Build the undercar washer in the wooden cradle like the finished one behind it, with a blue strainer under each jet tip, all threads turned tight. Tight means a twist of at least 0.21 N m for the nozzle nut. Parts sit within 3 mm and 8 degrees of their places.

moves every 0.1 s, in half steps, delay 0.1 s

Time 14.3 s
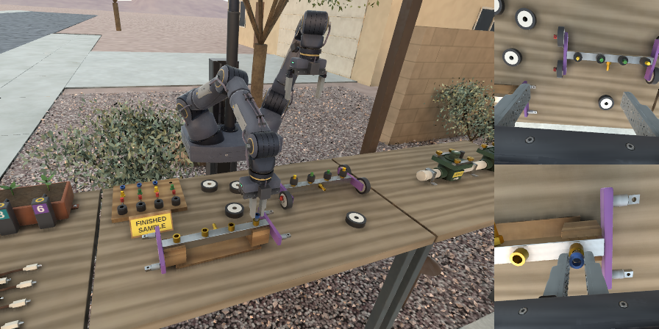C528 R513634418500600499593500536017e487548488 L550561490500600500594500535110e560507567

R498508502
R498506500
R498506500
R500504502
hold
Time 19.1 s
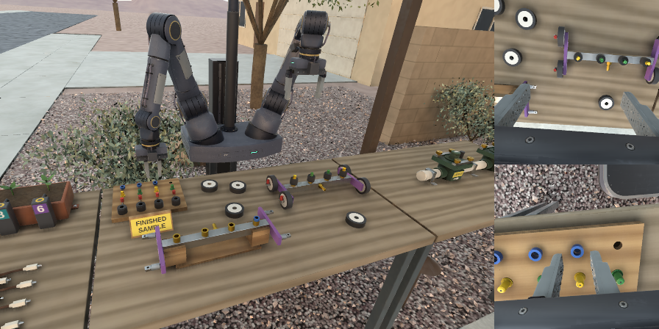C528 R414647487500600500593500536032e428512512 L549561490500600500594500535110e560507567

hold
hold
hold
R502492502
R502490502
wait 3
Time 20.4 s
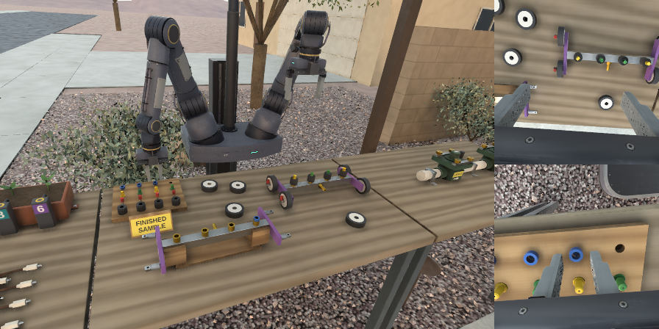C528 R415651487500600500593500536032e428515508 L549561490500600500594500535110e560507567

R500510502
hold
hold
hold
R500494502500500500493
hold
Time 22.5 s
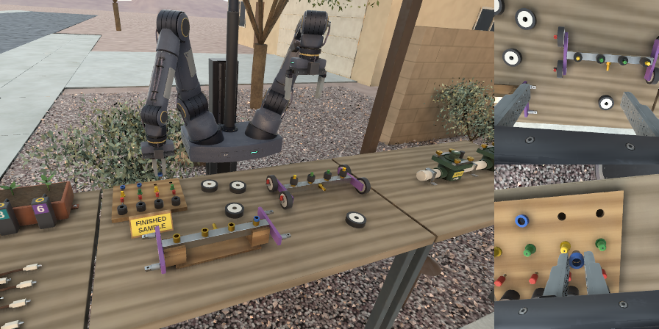C528 R425638477500600500593500537018e435510515 L549561490500600500593500535110e560507567

R575468433
R577472430e560518465
R577474430e561522463
R577478430e559524461
R577480428
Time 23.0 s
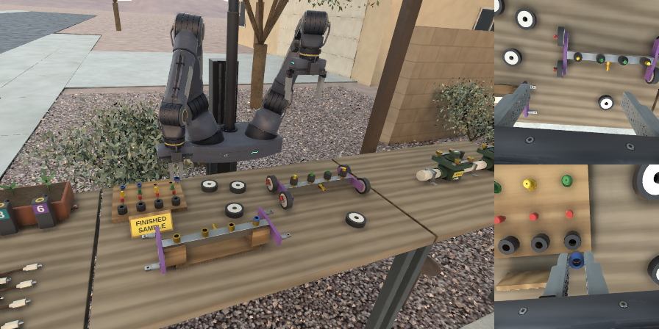C528 R446630457500600500593500537018e449511511 L549561490500600500594500535110e560507567

R575484431
R577484430
R577486428
R577488428
R577490428
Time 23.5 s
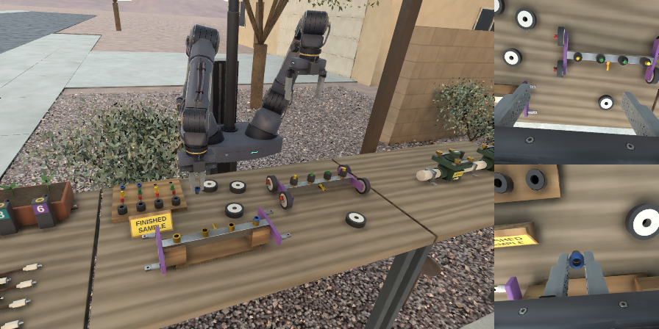C528 R467627437500600501593500537018e463519502 L549561490500600500593500535110e560507567

R575494429
R575496429e548566453
R571498433
R564502440
R552506452
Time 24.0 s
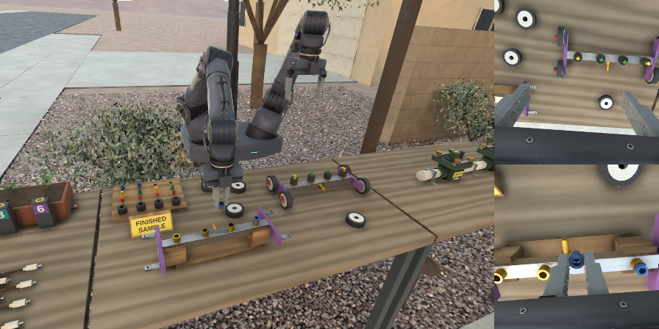C528 R488627418500600501593500537018e474534491 L549561490500600500594500535110e560507568

R537508464
R523506478
R511502490
R504498497
hold
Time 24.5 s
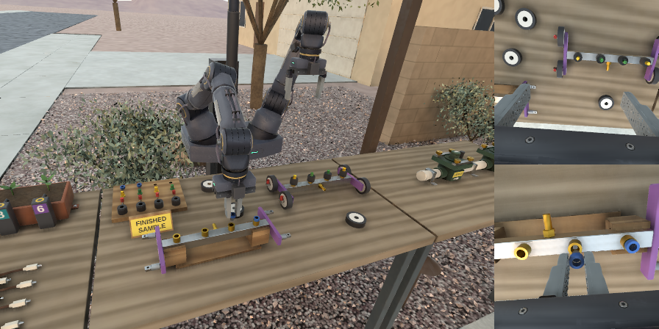C528 R495629411500600500593500537018e478545484 L549561490500600500594500535110e560507568

hold
hold
hold
R498498502
R496498503
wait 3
R498500500
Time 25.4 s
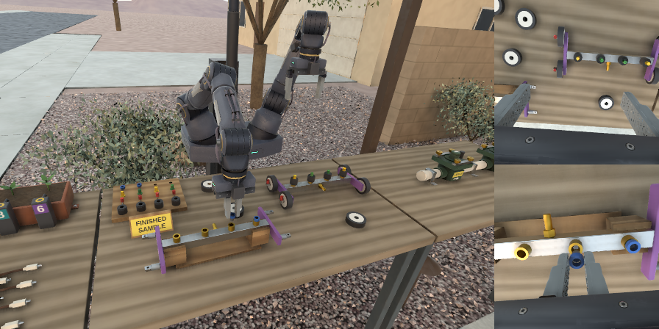C528 R495629411500600500593500537018e478545484 L549561490500600500594500535110e560507568

R498504500
R500508500
R500508502
R498508502
R498508502
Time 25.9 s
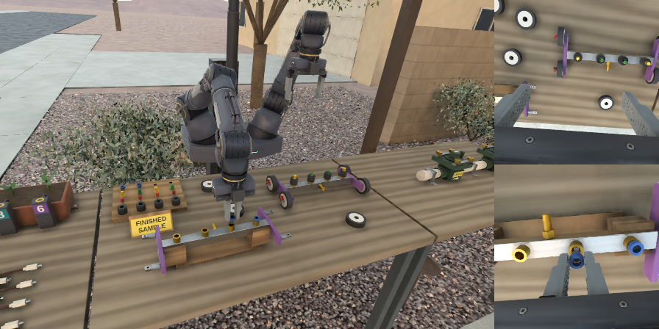C528 R495632410500600500593500537018e478546483 L549561490500600500594500535110e560507568

R498508500
R500508500
R500508502
R498508502
R498508502
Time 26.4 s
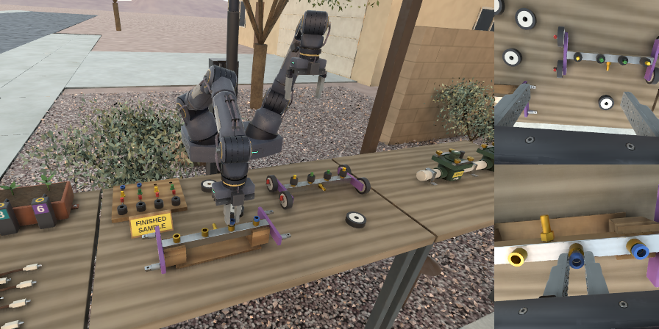C528 R495635410500600500593500537018e478547483 L549561490500600500594500535110e560507568

R498506502
R500506502
R500504502
hold
hold
R498500502500500500511
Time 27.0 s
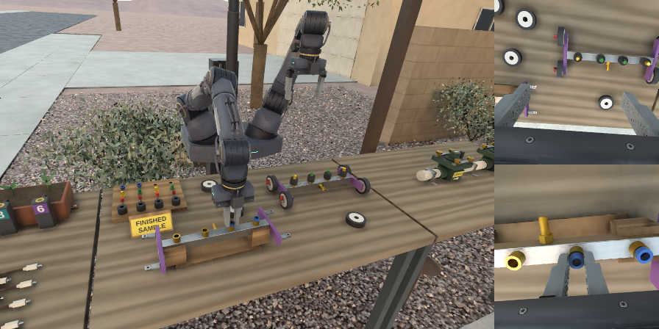C528 R495637410500600500593500537018e478548482 L549561490500600500594500535110e560507568

hold
hold
hold
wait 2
R498494502
R495486505
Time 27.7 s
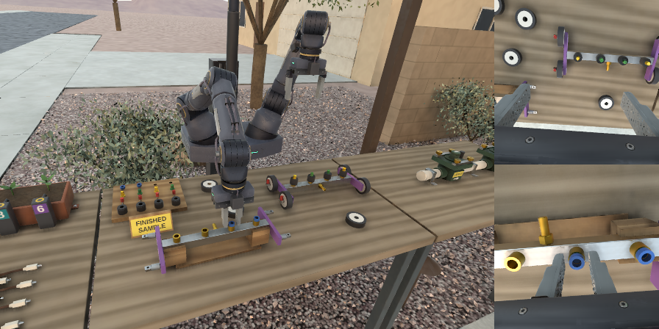C528 R495637410500600500593500537029e478548482 L549561490500600500593500535110e560507568

R486478512498500500504
R466472527
R445472542500500500500
R429478555e478446529
R420488562e474450530
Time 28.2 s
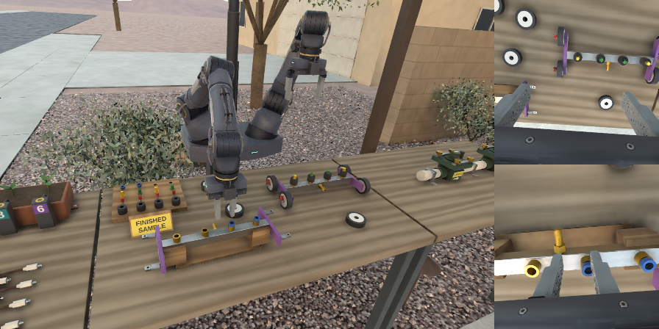C528 R487633416500600499593500537033e475539487 L549561490500600500594500535110e560507568

R416492565
R416494565
R416498565
R414500565
R414500565
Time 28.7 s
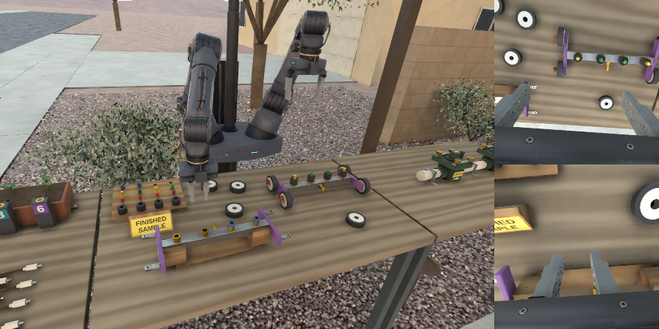C528 R465631433500600499593500537033e464524497 L549561490500600500594500535110e560507567

R416502565
R415504567
R417504567e460486514
R418504564
R418506562
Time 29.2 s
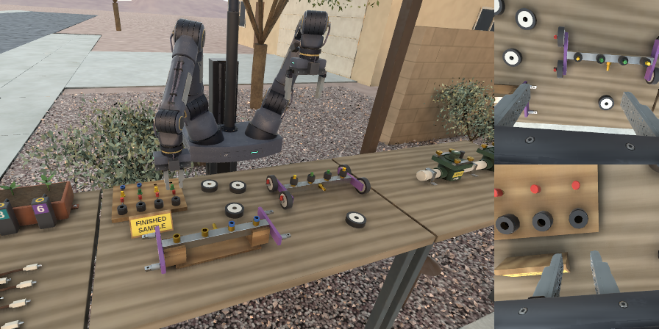C528 R442633451500600499593500537033e450515504 L549561490500600500594500535110e560507567

R416508565
R416512565
R418514564
R422514562
R422518562
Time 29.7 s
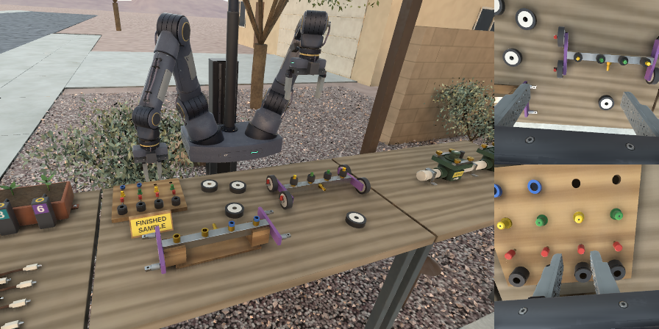C528 R419637468500600499593500537033e435512510 L549561490500600500594500535110e560507567

R433522554
R447526542
R462524530
R477518520
R490510512
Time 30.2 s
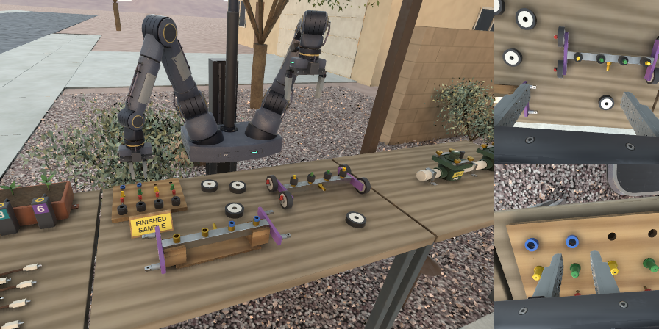C528 R402645480500600500593500537033e424514510 L549561490500600500594500535110e560507567

hold
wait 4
R502494502
hold
hold
R502504500
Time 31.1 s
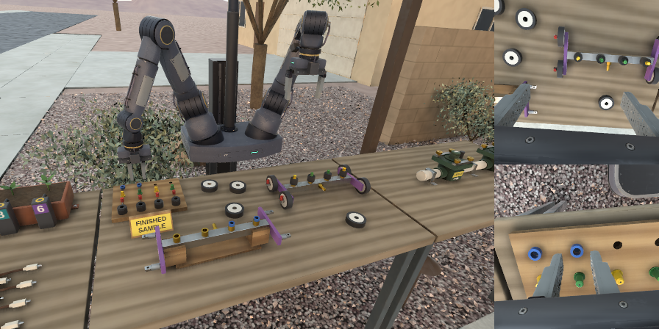C528 R401647482500600500593500537033e423515508 L549561490500600500594500535110e560507567

R502514500
R502524502
R502528502
R502520502
R500510502
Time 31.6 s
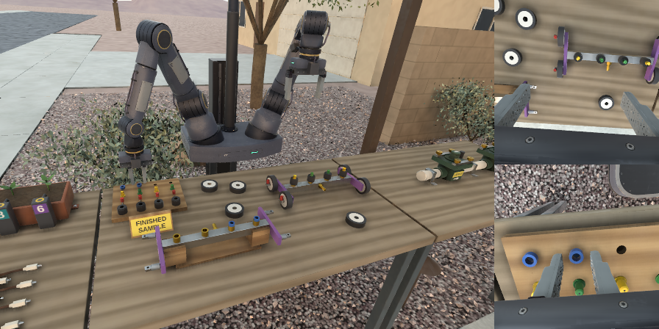C528 R401652481500600500593500537033e421519503 L549561490500600500594500535110e560507567

R500502502
hold
hold
R502494500500500500493
hold
hold
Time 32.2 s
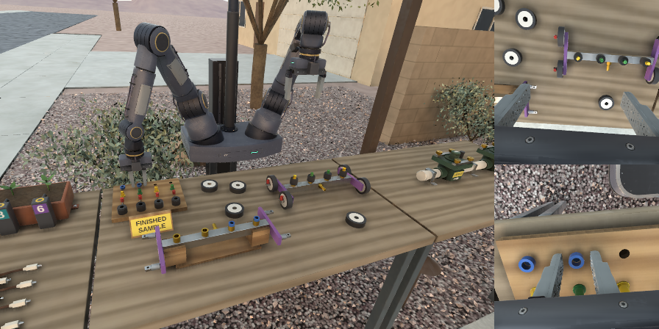C528 R401654481500600500593500537033e420520502 L549561490500600500594500535110e560507567

hold
hold
R500496502500500500493
hold
R500494502500500500493
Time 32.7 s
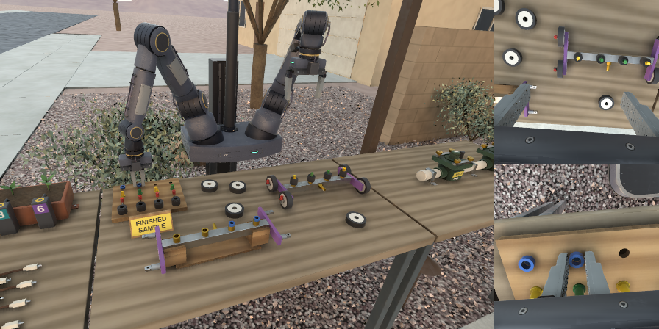C528 R401654481500600500593500537019e420520502 L549561490500600500594500535110e560507567

hold
R502494502500500500493
R502494502500500500504
R500488502
R502478502
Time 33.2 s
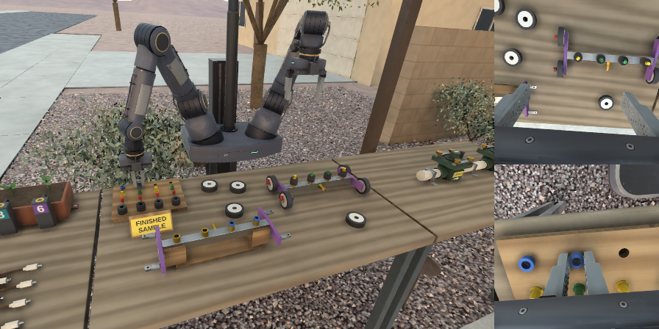C528 R401654481500600500593500536017e421520502 L549561490500600500594500535110e560507567

R506460497e519488507
R514444488
R530436469
R544438455
R559446443
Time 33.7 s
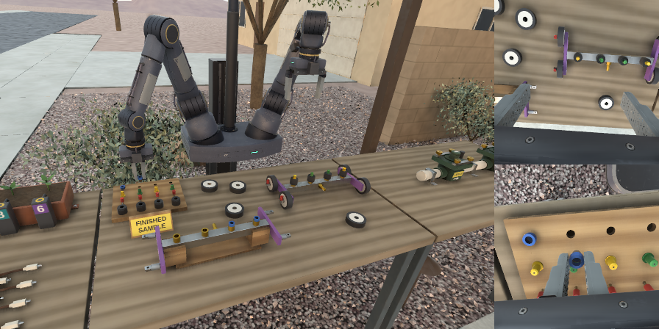C528 R405642477500600500593500536018e427514509 L549561490500600500593500535110e560507567

R567456434
R573462429
R571468429
R571474429
R574476427e555522458
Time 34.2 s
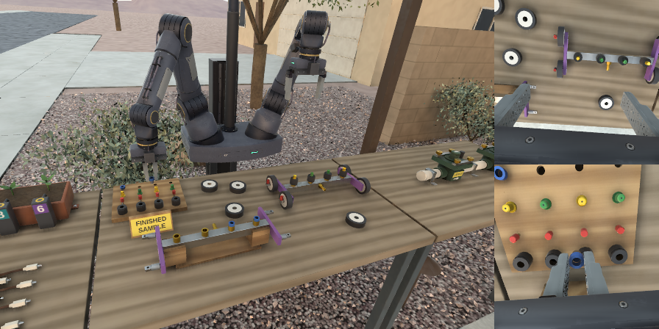C528 R424632458500600500593500536018e438513508 L549561490500600500594500535110e560507567

R574480427e557528458
R571482429e551532458
R572484427
R572484427
R574486425
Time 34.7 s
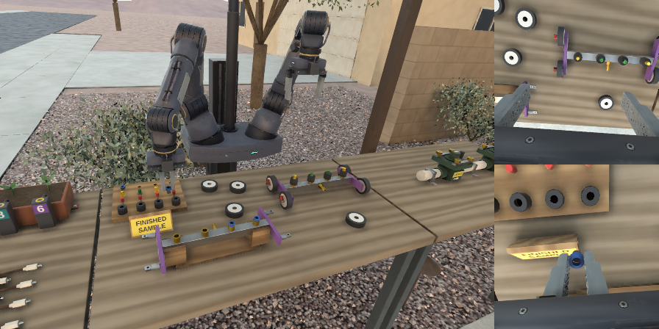C528 R444628437500600501593500536018e452519500 L549561490500600500593500535110e560507567

R572490427
R572492425
R572494425
R567496430
R565500434
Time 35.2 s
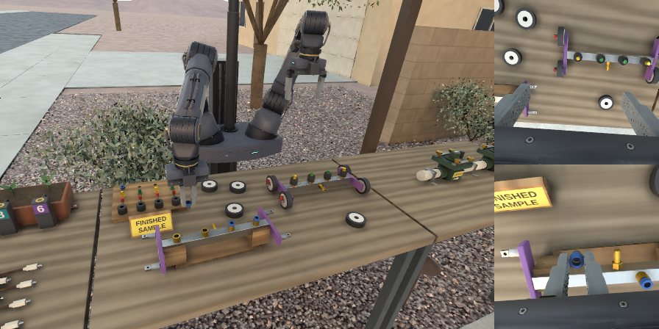C528 R464626416500600501593500536018e463531488 L549561490500600500593500535110e560507567

R555504446
R542508458
R528508472
R516504484
R507500493
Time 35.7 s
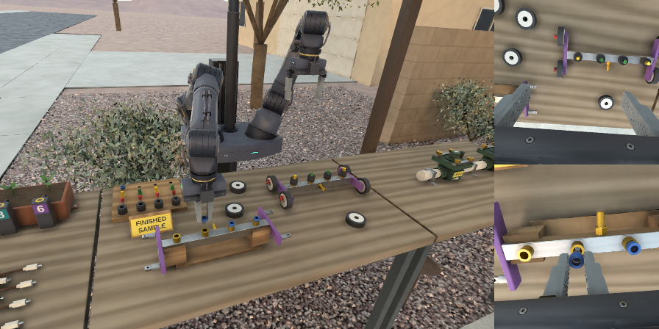C528 R476629404500600500593500536018e468546479 L549561490500600500594500535110e560507568

hold
hold
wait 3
R498498502
hold
hold
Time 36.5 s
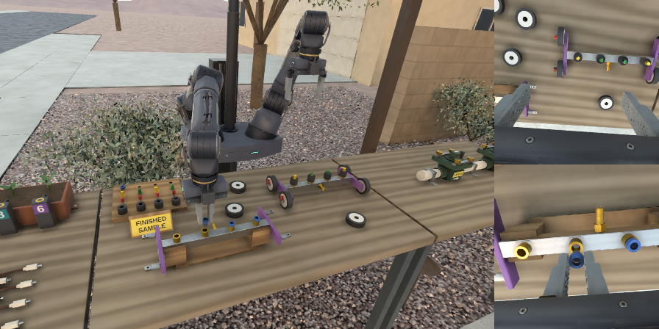C528 R476629403500600500593500536018e468547478 L549561490500600500593500535110e560507568

R498496502
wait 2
R500500502
R500506502
R498510502
R498508502
R500508502
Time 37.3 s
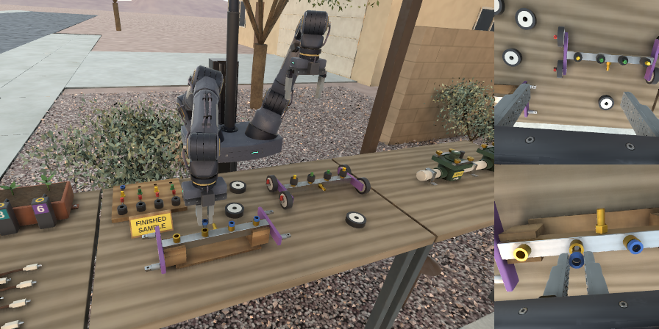C528 R476631403500600500593500536018e468548478 L549561490500600500594500535110e560507568

R500508502
R500508502
R500508502
R500506502
R498506502
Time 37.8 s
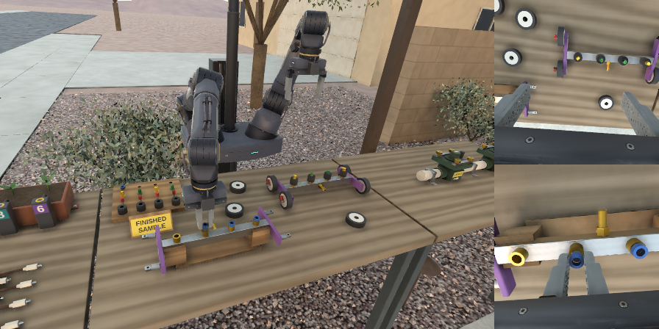C528 R476634403500600500593500536018e468549477 L549561490500600500594500535110e560507568

R498508502e511518494
R498508502e511518494
R500506502e505516493
R500502502
hold
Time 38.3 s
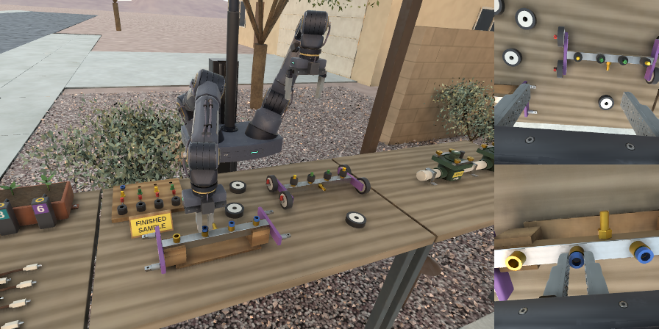C528 R476637403500600500593500537018e469550477 L549561490500600500594500535110e560507568

hold
R500498502498500500511
hold
hold
hold
hold
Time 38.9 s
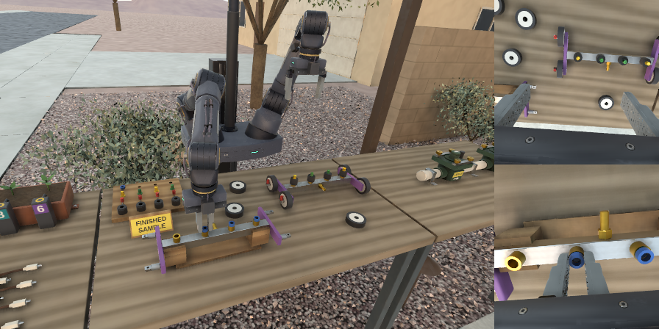C528 R476637403500600499593500537024e470550477 L549561490500600500594500535110e560507568

hold
R498494502
R495486505
R486478512500500500504
R468472529
R450472544
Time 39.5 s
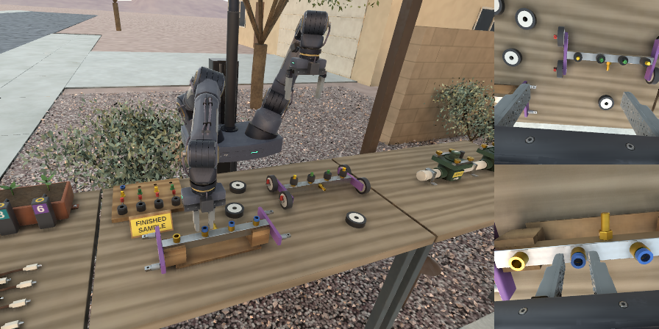C528 R475635404500600499593500537029e469547478 L549561490500600500594500535110e560507568

R433478556
R424486563
R419492566
R421496566
R421498568
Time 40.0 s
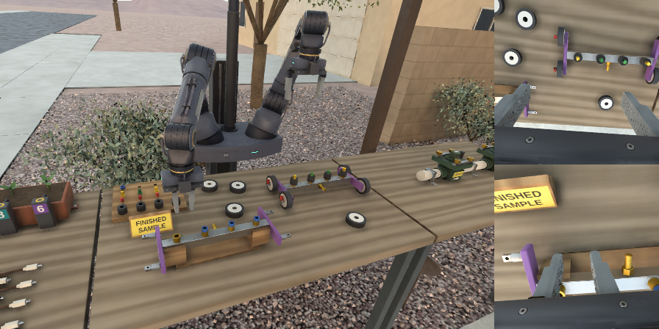C528 R456631419500600499593500536033e460531488 L549561490500600500594500535110e560507568

R419498568e467474521
R419500568
R421502568
R421502566
R419504568
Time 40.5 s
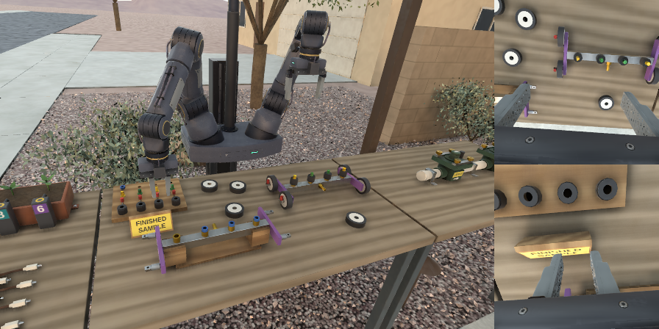C528 R435632437500600499593500537033e449521496 L549561490500600500594500535110e560507567

R421506566
R419508568
R421508568
R421510568
R421512566
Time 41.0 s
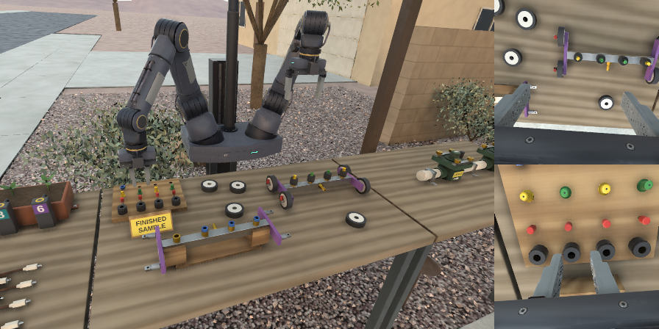C528 R412635455500600499593500537033e435516503 L549561490500600500594500535110e560507567

R423516566
R430520561
R437522553e467520481
R451524541e472524476
R466524531
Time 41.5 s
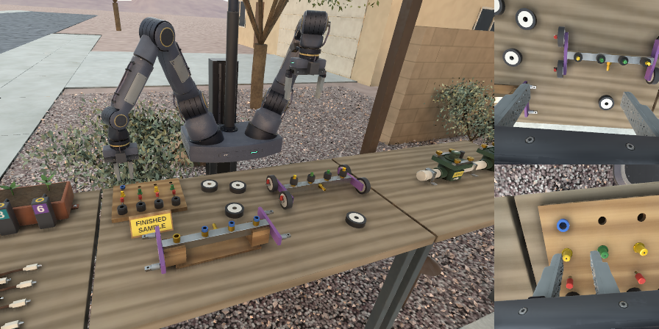C528 R392641472500600499593500537033e423517506 L549561490500600500594500535110e560507567

R479518521
R490510512
R497502505
hold
hold
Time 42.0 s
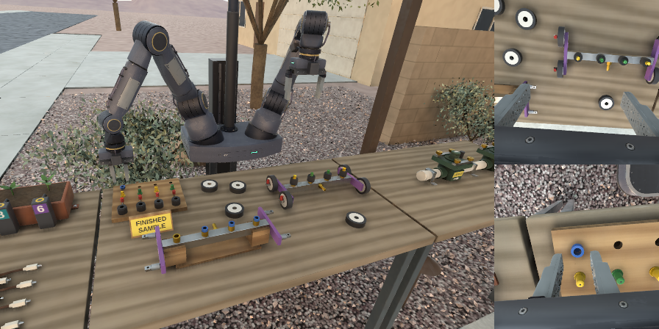C528 R386647476500600499593500537033e419519504 L549561490500600500594500535110e560507567

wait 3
R502494502
hold
R502496502
R502496502
hold
R502498502
R502506502
R502518502
R502526502
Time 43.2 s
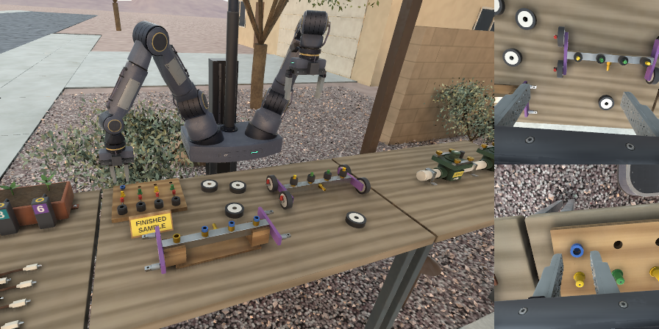C528 R387647476500600499593500536033e419520503 L549561490500600500594500535110e560507567

R502528502
R502520502
R500510502500500502500
hold
hold
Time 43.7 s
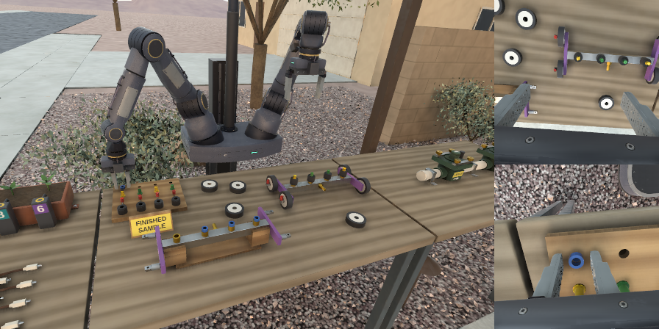C528 R387654476500600500593500536033e417524498 L549561490500600500594500535110e560507567

R502494502500500500493
hold
R500496502
hold
hold
R502496500500500500493
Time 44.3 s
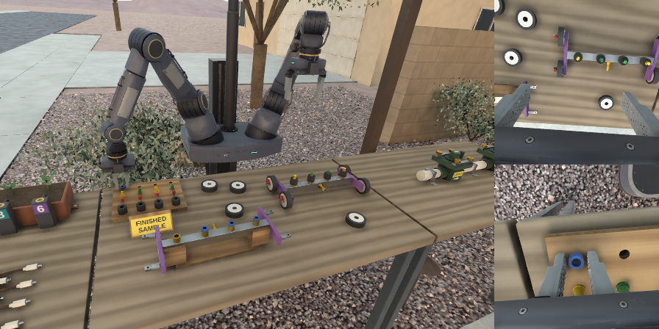C528 R387655476500600500593500536026e417524498 L549561490500600500594500535110e560507567

hold
R500494502500500500493
hold
R500496502500500500493
R502496502
R502490502
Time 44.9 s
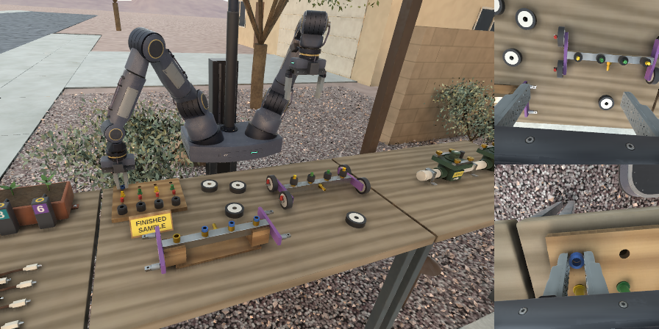C528 R387654476500600500593500536017e417524498 L549561490500600500594500535110e560507567

R502480502
R504466497
R509450493
R523440477
R539436460
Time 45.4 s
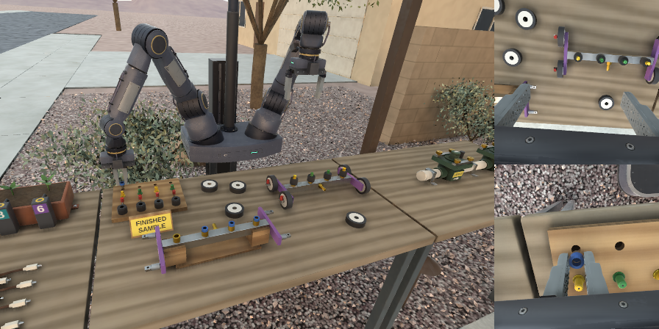C528 R388648475500600500593500536017e420520502 L549561490500600500594500535110e560507567

R551444444
R559452435
R564462428
R568468426e546512467
R568472426e547518463
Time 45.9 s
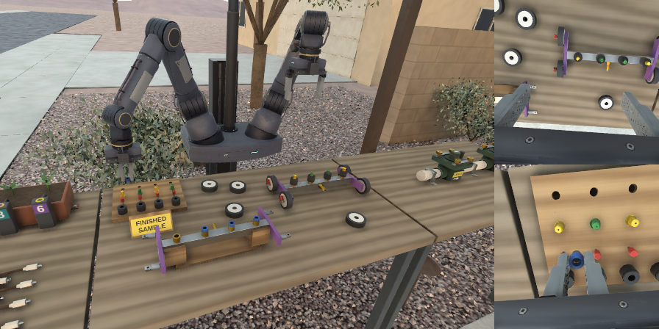C528 R401635459499600500593500536017e430516504 L549561490500600500593500535110e560507567

R570474425e545522461
R568480428e541526462
R570480423e542530458
R570482423e542536456
R568486426
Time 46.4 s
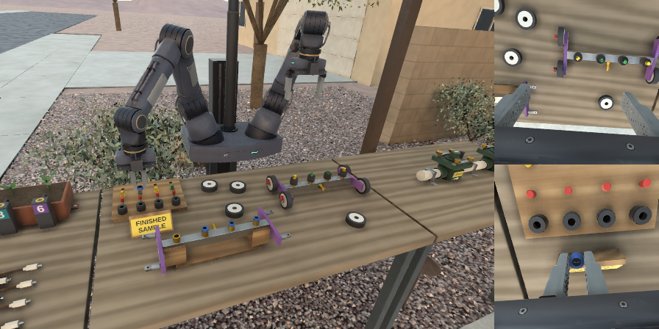C528 R420629438499600501593500536017e443520496 L549561490500600500594500535110e560507567

R568488426
R568488426
R568490426
R568494426
R566496426
